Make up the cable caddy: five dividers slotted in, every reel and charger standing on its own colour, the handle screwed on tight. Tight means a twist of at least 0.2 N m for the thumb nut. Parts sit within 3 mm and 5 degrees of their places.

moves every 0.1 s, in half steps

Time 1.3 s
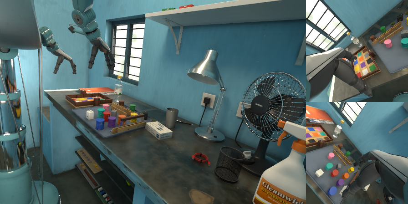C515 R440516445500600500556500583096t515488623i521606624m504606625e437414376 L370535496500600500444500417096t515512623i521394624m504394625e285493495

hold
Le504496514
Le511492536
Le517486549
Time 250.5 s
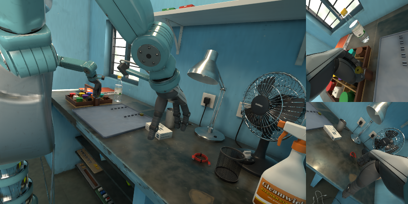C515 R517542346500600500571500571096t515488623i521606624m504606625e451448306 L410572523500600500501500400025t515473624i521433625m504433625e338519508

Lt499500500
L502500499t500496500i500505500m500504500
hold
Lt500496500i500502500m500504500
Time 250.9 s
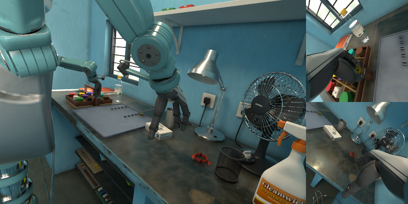C515 R517542346500600500571500571096t515488623i521606624m504606625e451448306 L411572523500600500500500400021t515471624i521435626m504435625e338519508

Lt500497499i500502499m500499500
Lt501493498i500505498m500501499
Lt501489497i500508498m500502499
L500498500500514500500m500503499
L500498500500534500500t501489497m500504499
L499500498500562500500i499508498
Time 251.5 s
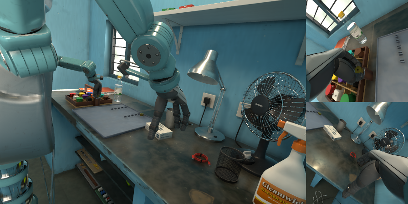C515 R517542346500600500571500571096t515488623i521606624m504606625e451448306 L411572523500600500489500401020t515470624i521436625m504436625e335519508

L499500498500590500500
L497500499500606500500e419478485
L497500499499608498500
L497500499499600498500e453474488
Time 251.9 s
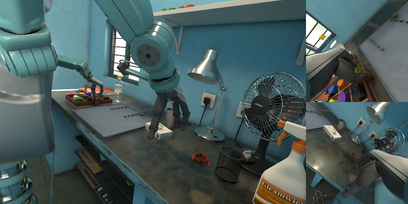C515 R517542346500600500571500571096t515488623i521606624m504606625e451449306 L410572522499600500427499432019t516470624i521435625m504436625e320515505

L497500499499588498500
L498500501500580500500
L500500500500580500500
L500500500500580500500
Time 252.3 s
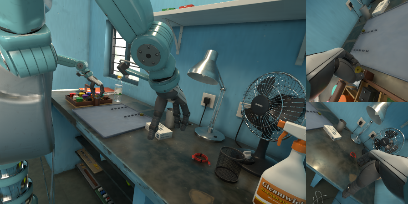C515 R517542346500600500571500571096t515488623i521606624m504606625e451448306 L410572522499600500401500487019t516470624i521436625m504436625e317512504

L500500500500580500500
L500500500500558500500
L502500499499528498500
Lt499489497
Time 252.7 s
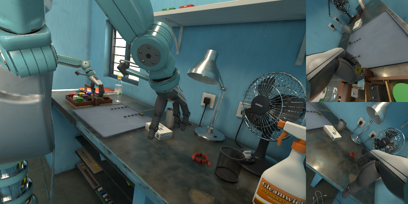C515 R517542346500600500571500571096t515488623i521606624m504606625e451448306 L410572523500600500404500527019t516470624i521436625m504436625e322514506

hold
L500500500501498502500t499490497i500507498m501502499
L502500499501484502500t500495499i500503499m500501500
L502500499500464500500t501500500i500499500m499500500
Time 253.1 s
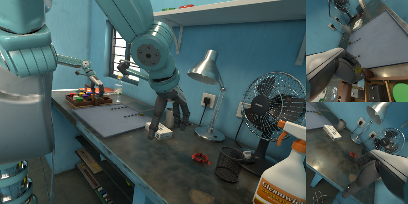C515 R517542346500600500571500571096t515488623i521606624m504606625e451448306 L410572522500600500403500523020t515471624i521436625m504436625e321514506

L500500500500444500500t501501500m500499500
L500500500500430500500t501501500i500498500m500498500
L501500497500424500500t500502500i500498500m500498500
L501500497500420500500
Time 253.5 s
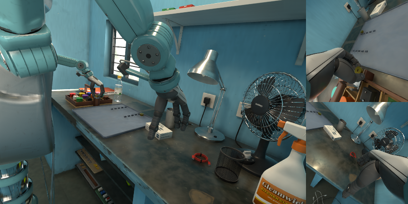C515 R517542346500600500571500571096t515488623i521606624m504606625e451448306 L410572522499600500403499477024t516473624i521434625m503434625e317513504

L502500499500416500500t500501500
L503500501500410500500
L503498503502398499500
L503500503502390499500e573514518
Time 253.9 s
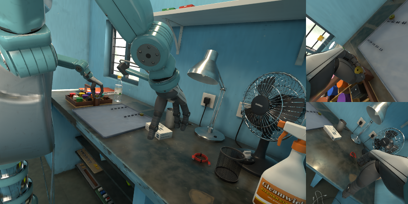C515 R517542346500600500571500571096t515488623i521606624m504606625e451448306 L410572522499600500438499422025t516473624i521433625m503433625e322515506

L503500501502386499500
L501498502500400500500
L500500500501440502500
Lt499500500m501500500
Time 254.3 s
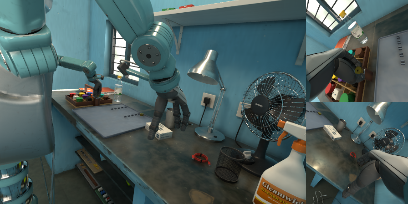C515 R517542346500600500571500571096t515488623i521606624m504606625e451448306 L411572523501600500499500400025t516473624i521433625m503433625e337518508

Lm501499500
hold
Lt500496500i500504500m500504500
Lt500495500i500505500m500505500
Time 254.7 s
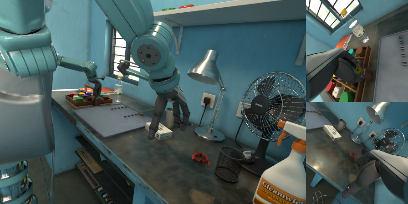C515 R517542346500600500571500571096t515488623i521606624m504606625e451449306 L411572523500600500500500400022t515472624i521434626m504434626e338518508

Lt500498500i500502500m500502500
Lt500498499i500502499m500500499
L499500498t500494498i500504498m500501498
Lt501491498i500506498m500503499
L500500500500506500500m500503499
L499498498500524500500i500507498m500504499
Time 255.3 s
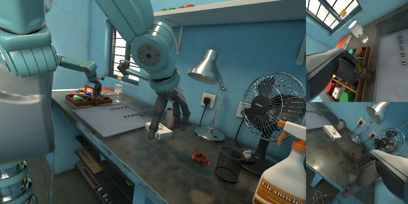C515 R517542346500600500571500571096t515488623i521606624m504606625e451449306 L411572522500600500496500400019t516469624i521436625m504435625e338518508

L499500498500550500500t500492498
L497500499499580498500i499508498m500504499e424480491
L497500499499602498500t500491498
L497500499500606500500t500491497m501504499
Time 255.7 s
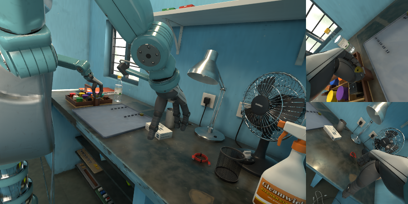C515 R517542346500600500571500571096t515488623i521606624m504606625e451449306 L410572522500600500440500420018t516469624i521436625m504435625e324515506

L497500499500600500500e443478485
L497500499498590501500
L498500501497584499500
L498500501499580498500
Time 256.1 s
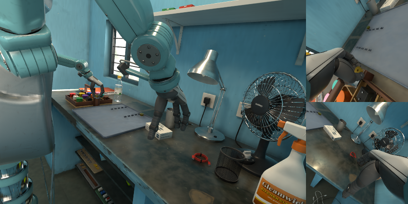C515 R517542346500600500571500571096t515488623i521606624m504606625e451449306 L410572522499600499404499473018t516469624i521436625m504435625e317512504

L498500501500578500500
L499500503500578500500
L501500502500572500500
L500500500499544498500
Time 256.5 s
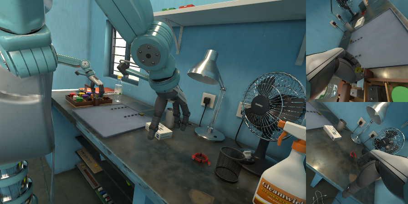C515 R517542346500600500571500571096t515488623i521606624m504606625e451449306 L410572522500600500403500525018t517470624i521437625m504436625e321513506

hold
hold
L500500500503498501500t498490498i500506499
L500500500502480499500t499495499i500503499m500501499
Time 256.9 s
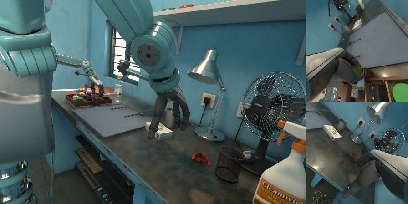C515 R517542346500600500571500571096t515488623i521606624m504606625e451449306 L410572522500600500403500525018t516470624i521437625m504436625e322514506

L500500500500458500500t501500500i500499500m500499500
L500500500498438501500t501501500
L500500500500428500500t501502500i500498500m500499500
L502500499500422500500m500499500
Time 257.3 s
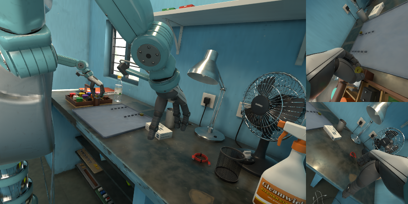C515 R517542346500600500571500571096t515488623i521606624m504606625e451449306 L410572522500600500402500480023t516472624i521434625m504433625e317512504

L502500499500418500500
L502500499500414500500
L503500501500406500500
L503500503502396499500i499501500
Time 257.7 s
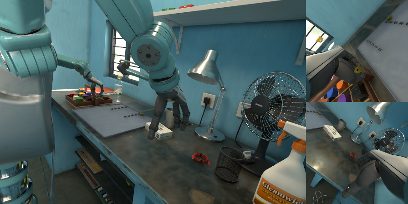C515 R517542346500600500571500571096t515488623i521606624m504606625e451449306 L410573522499600499435499424024t516472624i521434625m504432626e320514505

L503500503502388499500
L501498502502386499500i499501499m500501499e594518516
L500500500500410500500
L500500500501456502500
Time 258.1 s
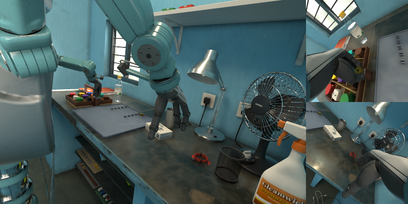C515 R517542346500600500571500571096t515488623i521606624m504606625e451449306 L411572523501600500498500400024t516472624i520434625m504433625e336518508

L499500498501488502500
hold
hold
L500502500t499496501i501498501m500504501
L500502500498500501500m500499501
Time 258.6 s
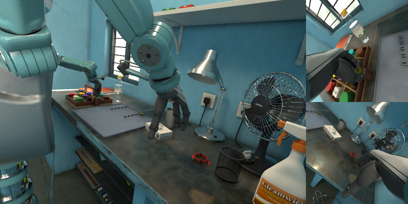C515 R517542346500600500571500571096t515488623i521606624m504606625e451449306 L411572523500600501500501400023t516472624i520433625m504434625e338518508

Lt499500500i501499500m500499500
L500500500t500497498i500503499m500501499
Lt500494497i500505499
Lt500491498i500506499m500505499
L498498501500512500500
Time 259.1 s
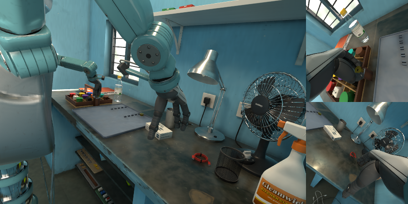C515 R517542346500600500571500571096t515488623i521606624m504606625e451449306 L411572522500600500500500400020t516469624i521434625m504434625e338518508

L498498501500532500500
L499500498500558500500t500492498
L497500499500588500500t499491497i499505499
L497500499500604500500t499490497i499506499m500504499e415478485
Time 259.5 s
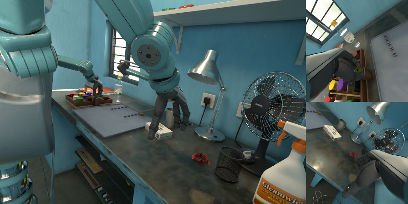C515 R517542346500600500571500571096t515488623i521606624m504606625e451449306 L410572522499600500461499408018t516468624i521435625m504435625e328516507

L497500499499604498500
L497502499499598498500e451476487
L498500501499590498500
L498500501499584498500
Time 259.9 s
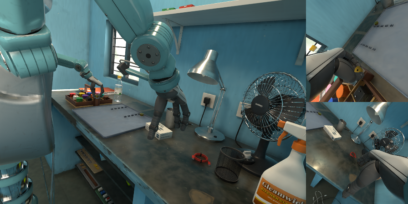C515 R517542346500600500571500571096t515488623i521606624m504606625e451449306 L410572522499600500410499456018t516468624i521435625m504434625e317512504

L499500503499580498500
L499500503500578500500
L501500502500578500500
L501500502500564500500
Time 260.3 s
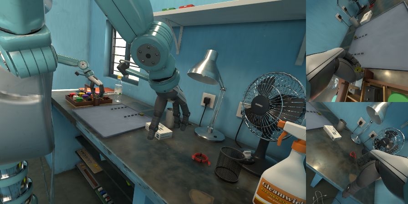C515 R517542346500600500571500571096t515488623i521606624m504606625e451449306 L410572522500600500401499512018t516468624i521435625m504435625e320513505

L503500501499534498500
hold
L502500499500502500500
hold
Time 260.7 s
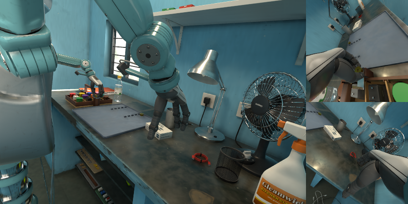C515 R517542346500600500571500571096t515488623i521606624m504606625e451449306 L410572522501600500404501527018t517468624i521436625m504435625e322514506

hold
L502500499500478500500t499494498i500503499m500502499
L502500499501456502500t500499500i500501500m500501500
L502500499501438502500t500501500i500499500m500499500
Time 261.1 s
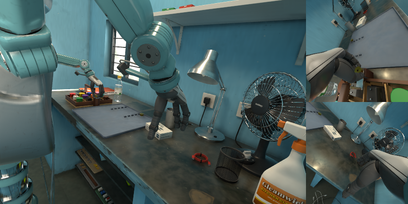C515 R517542346500600500571500571096t515488623i521606624m504606625e451449306 L410572522500600500401500512019t516470624i521436625m504435625e320513505

L501502502500428500500t501501500i500498500m500498500
L500502500500422500500t501501500i500497500m500498500
L502500499500418500500t501501500
L502498499500414500500m500499500
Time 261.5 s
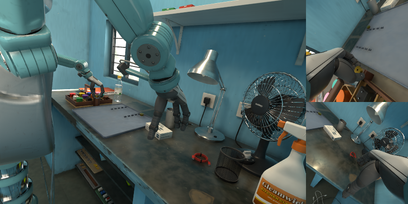C515 R517542346500600500571500571096t515488623i521606624m504606625e451449306 L410573522499600500409499458024t517471624i521432625m504432626e317512504

L503498501501406497500
L503500501502396499500t499502500i500501500
L503500503502388499500m500501500
L503500503500386500500
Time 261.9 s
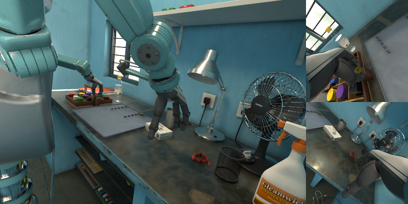C515 R517542346500600500571500571096t515488623i521606624m504606625e451449306 L410573522500600500461500408025t516473624i521433625m504432626e327516507

L503500501500410500500
L499500498501456502500
L497500499501488502500i500499500
hold
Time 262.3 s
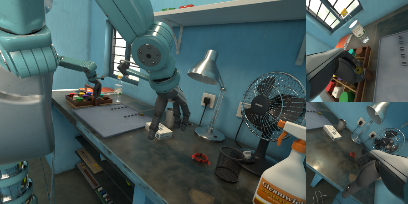C515 R517542346500600500571500571096t515488623i521606624m504606625e451449306 L410572522501600500500500400025t516473624i521433625m504433626e338518508

hold
Lt499495500i500505500m500505500
hold
L500502500i500502500m500502499
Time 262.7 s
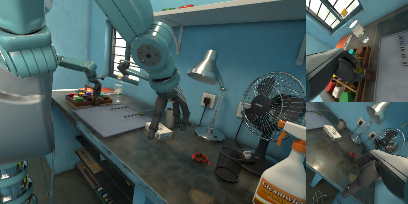C515 R517542346500600500571500571096t515488623i521606624m504606625e451449306 L411572523500600500500500400021t515471625i521435626m504435626e338518508

Lt500497499i500502499m500502499
Lt501493497i500504498m501503498
L500500500t501490497i499507498m501505498
L500500500500510500500
L500500500500530500500
L499500498500560500500e446482495
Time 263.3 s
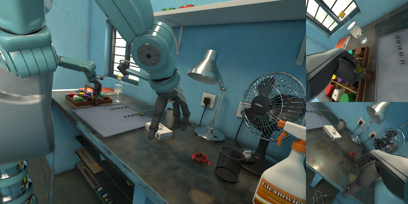C515 R517542346500600500571500571096t515488623i521606624m504606625e451449306 L411572523500600500490500400019t516469624i521436625m504436625e335518508

L499500498498590501500t500494498i500504499m500503499
L499500498500604500500
L497500499500604500500t499492498i500505499
L497500499499598498500t499490498i500506498m500504499e451478487
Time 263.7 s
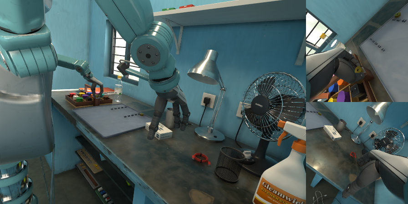C515 R517542346500600500571500571096t515488623i521606624m504606625e451449306 L410573522499600500429500430019t516469624i521435625m504435625e320514505

L497500499497588499500
L498500501499582498500
L498502501500578500500
L499500503500578500500
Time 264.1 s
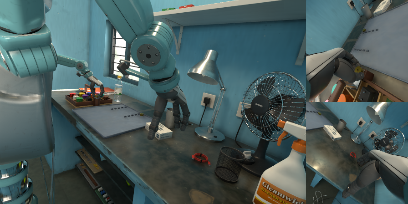C515 R517542346500600500571500571096t515488623i521606624m504606625e451448306 L410573522500600500401500484018t516469624i521436625m504435625e317512504

L499500503500578500500
L501500502499564498500
L502500499499536498500
L502500499
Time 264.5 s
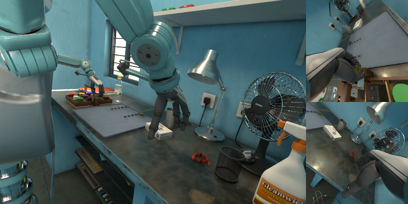C515 R517542346500600500571500571096t515488623i521606624m504606625e451448306 L410572522500600500404501527018t516469624i521436625m504436625e322514506

hold
hold
L502500499500478500500t499495498i500503499m500502499
L502500499500456500500t500499500i500501500m500501500
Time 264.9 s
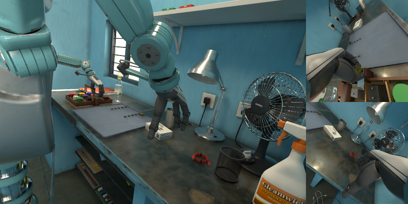C515 R517542346500600500571500571096t515488623i521606624m504606625e451448306 L410572522500600500402500522019t516470624i521436625m504436625e321513506

L500500500501438502500t501500500i500499500m500499500
L500502500501428502500t501501500i500498500m500498500
L500502500500422500500t501501500i500497500m500498500
L500500500499418498500t500501500
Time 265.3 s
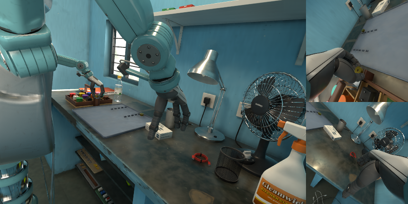C515 R517542346500600500571500571096t515488623i521606624m504606625e451448306 L410573522499600500404499473023t516472624i521434625m504433626e317512504

L502500499500414500500
L504500500500406500500
L503498503502396499500
L503498501502390499500i500502500
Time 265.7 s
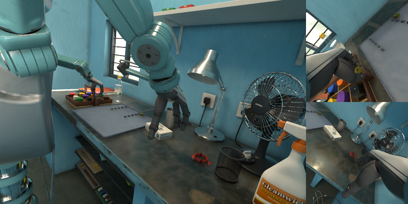C515 R517542346500600500571500571096t515488623i521606624m504606625e451448306 L410573522500600499443499418024t516472624i521433625m504433626e323515506

L503498501502386499500
L501500502500410500500e583514510
L500500500501454502500
hold
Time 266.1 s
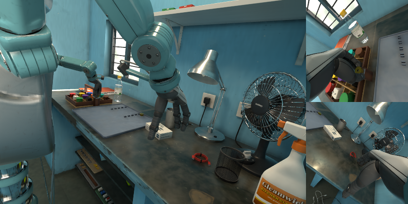C515 R517543346500600500571500571096t515488623i521606624m504606625e451449306 L411572523501600500500500400023t516472624i521434625m504433626e338518508

Lt500501500
hold
hold
Lt499497500i500499501m500504500
L500500500i499500500m500502499
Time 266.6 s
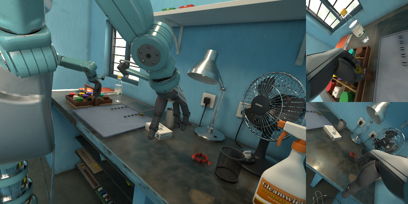C515 R517542346500600500571500571096t515488623i521606624m504606625e451449306 L410572523500600500500500400023t516471624i521433626m504434626e338518508

Lt500494499i499503499m500502499
Lt500491497i500506498m501503498
L500500500500504500500
L500500500500520500500t500491498i500506499m500504499
L500500500500544500500
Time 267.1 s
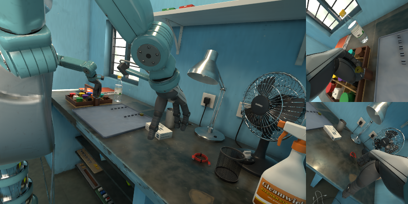C515 R517542346500600500571500571096t515488623i521606624m504606625e451449306 L411573523500600500494500400019t516469624i521435625m504435625e337517508

L500500500500574500500
L497500499500598500500t500490497m500504499
L497500499499606498500i500505499e419476483
L497502499497602499500
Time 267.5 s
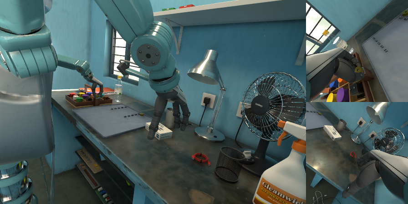C515 R517542346500600500571500571096t515488623i521606624m504606625e451449306 L410573522499600500436500423018t516469624i521436625m503435625e322514506

L498502501500594500500
L498502501499586498500
L498500501499580498500
L499500503500578500500e513494505
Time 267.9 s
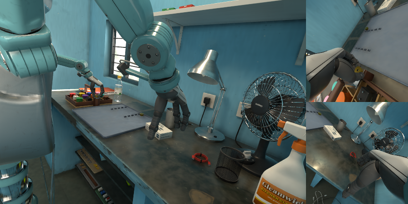C515 R517542346500600500571500571096t515488623i521606624m504606625e451449306 L410573522500600500403500477018t516469624i522436625m503435625e317512504

L501500502500578500500
L501500502500574500500
L503500501499550498500
hold
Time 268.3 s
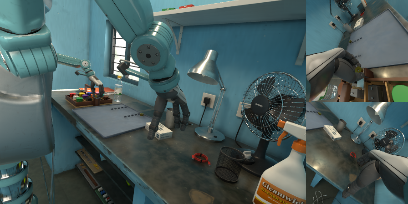C515 R517542346500600500571500571096t515488623i521606624m504606625e451449306 L410573522500600500403500525018t517469624i522436625m503436625e322513506

hold
L502500499501502502500
hold
hold
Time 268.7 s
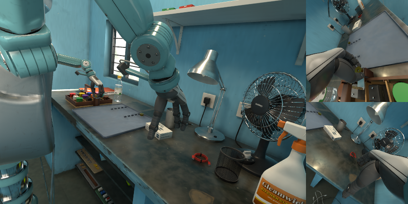C515 R517542346500600500571500571096t515488623i521606624m504606625e451449306 L410573522500600500404500528018t517469624i522437625m503436625e322513506

L502500499500478500500t499492498i499504499m501502499
L502500499500456500500t499497500i500501500m500501500
L502500499501438502500t501500500i500499500m500499500
L502502499501428502500t501501500i500498500
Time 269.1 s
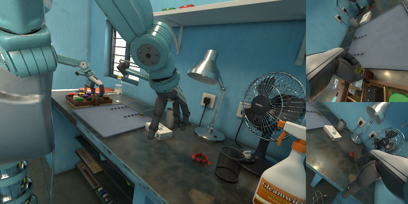C515 R517542346500600500571500571096t515488623i521606624m504606625e451449306 L410572522499600500400499500020t516471624i522436625m504435625e319512505

L502502499500422500500t501501500i500498500m500498500
L500500500499420498500t500501500i500498500
L500500500499416498500
L503500501502410499500
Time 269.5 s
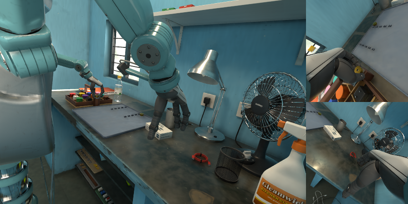C515 R517542346500600500571500571096t515488623i521606624m504606625e451449306 L410573522500600499416499445024t516472624i522433625m504433625e318512505

L503500503502398499500
L503498503500390500500
L503498501500386500500
L503500501503406501500
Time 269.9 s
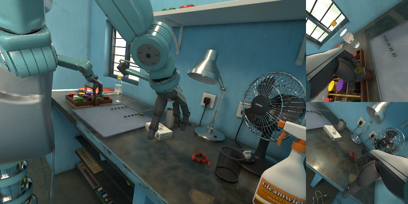C515 R517542346500600500571500571096t515488623i521606624m504606625e451449306 L411572523501600499478499402024t516472624i522433625m504433625e332517508

L502500499501450502500
Lt500501500
Lt499501500
L498502501501500502500i500499500
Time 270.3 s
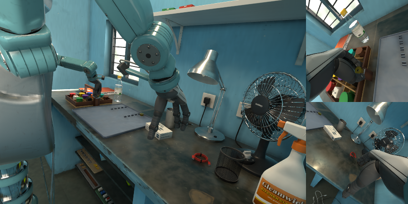C515 R517542346500600500571500571096t515488623i521606624m504606625e451449306 L411572523501600500500500400025t516473624i522433625m504433625e338518508

L500502500t499501500
hold
Lt500495500i500505500m500505500
Li500505500
